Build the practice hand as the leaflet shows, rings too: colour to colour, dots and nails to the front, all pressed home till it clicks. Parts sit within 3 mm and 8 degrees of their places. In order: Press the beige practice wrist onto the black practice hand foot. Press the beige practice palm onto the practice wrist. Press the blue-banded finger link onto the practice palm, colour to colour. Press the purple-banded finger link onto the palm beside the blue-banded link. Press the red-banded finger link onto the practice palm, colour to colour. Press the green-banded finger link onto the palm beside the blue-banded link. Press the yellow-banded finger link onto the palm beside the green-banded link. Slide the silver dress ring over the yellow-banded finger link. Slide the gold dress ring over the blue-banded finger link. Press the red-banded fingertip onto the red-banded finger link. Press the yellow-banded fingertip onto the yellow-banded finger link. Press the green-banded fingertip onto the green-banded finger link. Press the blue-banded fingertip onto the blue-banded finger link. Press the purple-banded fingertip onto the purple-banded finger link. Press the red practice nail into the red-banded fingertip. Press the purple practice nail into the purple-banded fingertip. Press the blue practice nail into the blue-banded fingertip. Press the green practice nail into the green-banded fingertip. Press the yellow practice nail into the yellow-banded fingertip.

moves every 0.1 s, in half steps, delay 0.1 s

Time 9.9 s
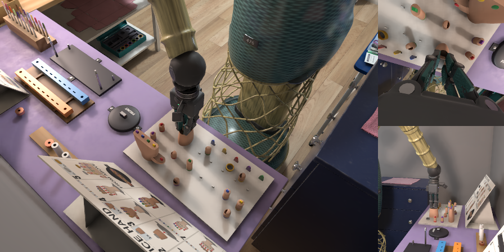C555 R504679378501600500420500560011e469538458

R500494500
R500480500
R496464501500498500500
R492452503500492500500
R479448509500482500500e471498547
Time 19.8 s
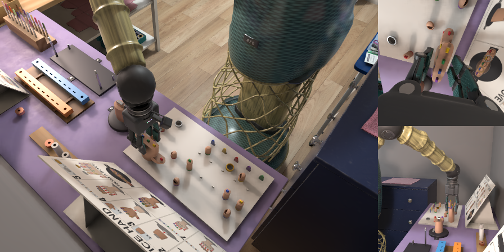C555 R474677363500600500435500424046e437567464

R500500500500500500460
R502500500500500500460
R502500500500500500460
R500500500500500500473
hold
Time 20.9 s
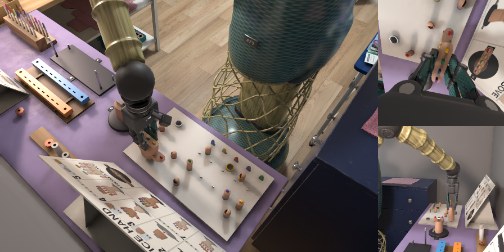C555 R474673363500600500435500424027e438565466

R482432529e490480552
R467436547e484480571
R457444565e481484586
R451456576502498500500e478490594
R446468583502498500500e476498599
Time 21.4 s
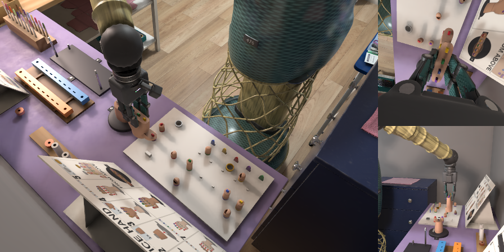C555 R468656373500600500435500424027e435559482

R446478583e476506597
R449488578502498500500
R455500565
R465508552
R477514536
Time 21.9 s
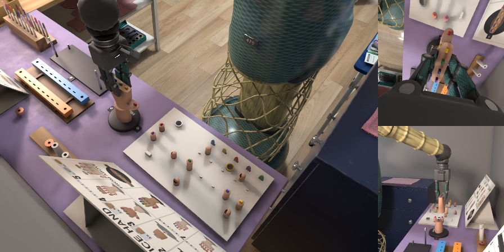C555 R454651393500600500436500423027e429560507

R489518520e491514518
R497514507
R500506500
hold
hold
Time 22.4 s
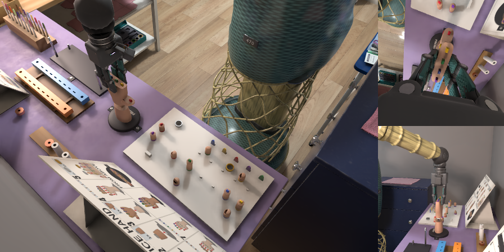C555 R450655399500600501436501423027e428563512

hold
R500504500
R500508500
R500508500
R500508498
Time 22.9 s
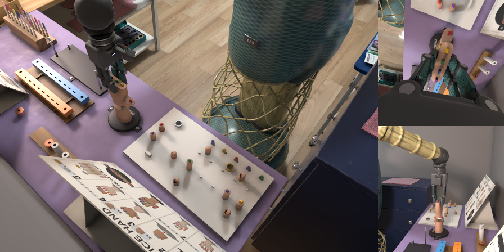C555 R450656399500600501436501423027e427563511

R502510500
R502510500
hold
hold
hold
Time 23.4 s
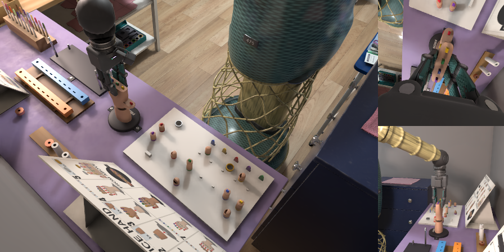C555 R450658399500600501436501423027e427564511

R500508500
R500518500
R500520500
R502516500
R502518500
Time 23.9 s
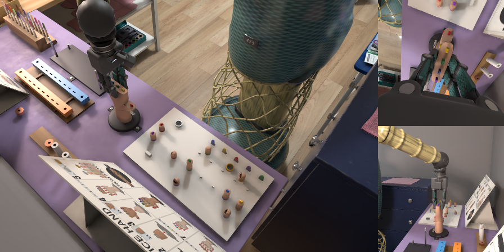C555 R450660399500600501436501423027e427564510

R500524500
hold
hold
R500512500
R500504500e495506505
R500498500
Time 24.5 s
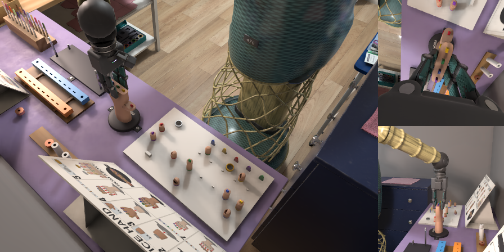C555 R450661398500600501436501423027e427564510

R500494500
hold
hold
R502498500
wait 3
R500500500500500500517
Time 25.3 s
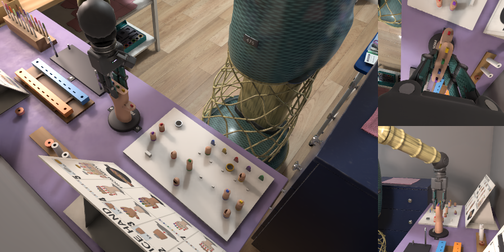C555 R450661398500600501436501423027e426565510

hold
hold
hold
R502494500
R502478500
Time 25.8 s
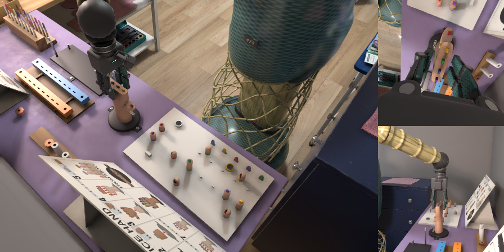C555 R450661398500600501436501423044e426565510

R502464500
R502456500
R509460493
R523474480e508490483
R541488464e510490460
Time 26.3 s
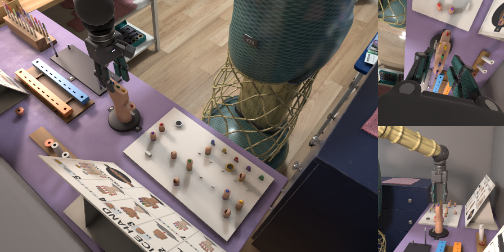C555 R451651398500600501436501423044e429561511

R561500446e519482435
R575506436500502500500e524478418
R583514433e527482411
R583518431498502500500e530486406
R582520429498502500500e534490406
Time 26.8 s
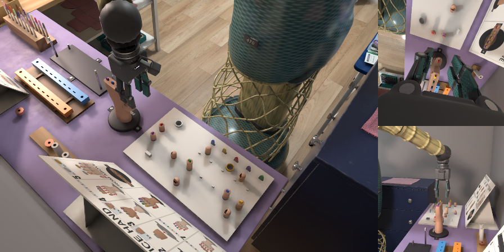C555 R470653382500600501435501424044e434557493

R582524429e536494406
R583526431500502498500e538500405
R582526429e541502407
R583528431498502500500e543506409
R583530431498504500500e547510408
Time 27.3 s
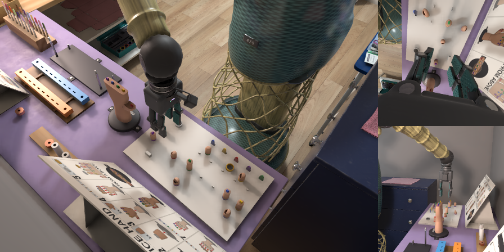C555 R492659363500600501434501425044e445555467

R582532429e549514410
R581534431e551516411
R581534431498502500500e554520415
R579536434
R575538436498502498500
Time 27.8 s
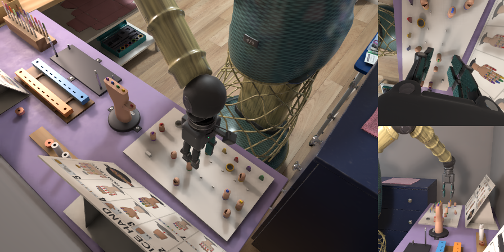C555 R514668345500600501432501426044e459559442

R566538442e548530432
R553538452e540530443
R539534466498502500500e530524457
R523526480
R511518490
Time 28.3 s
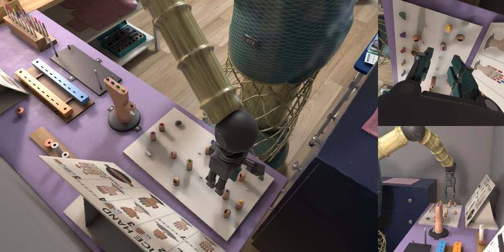C555 R529678332500600501431501427044e471566425

hold
R500502500
hold
hold
R500506500500496500486
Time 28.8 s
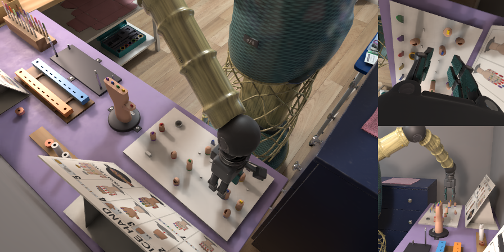C555 R530680332500600500431500427044e473568423

R500516500500492500500
R500530502
R500538502500498500500
R500536500
R500526500e497516492
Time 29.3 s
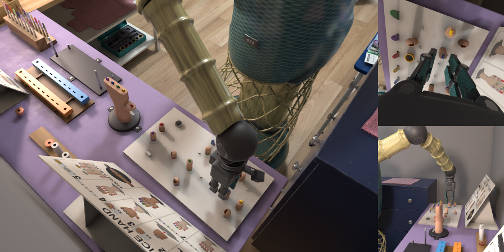C555 R530686332500600500434500425030e473570421

R500512500
hold
hold
hold
R500500500500500500470
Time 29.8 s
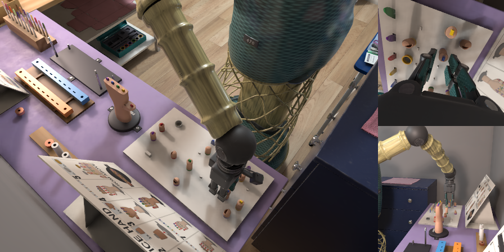C555 R530689332500600500434500425030e472572420

hold
hold
hold
R500498500
R500488500
R500472502
